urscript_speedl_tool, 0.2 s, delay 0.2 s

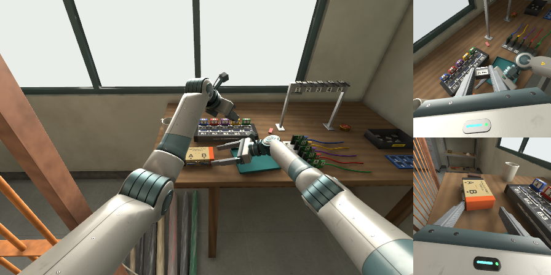R 48 631 715, -87 42 24, 27 0 96, 104. L 102 421 726, 48 67 56, 73 4 -68, 41. Camera 656, 0 59 81, 100 0 0

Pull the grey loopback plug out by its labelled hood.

speedl(in_tool([-0.005, 0.023, -0.030, -0.07, 0.00, 0.03]), a=5) # right
rq_move(49) # right
speedl(in_tool([0.000, 0.000, 0.000, 0.00, 0.00, 0.00]), a=5) # left
rq_move(193) # left
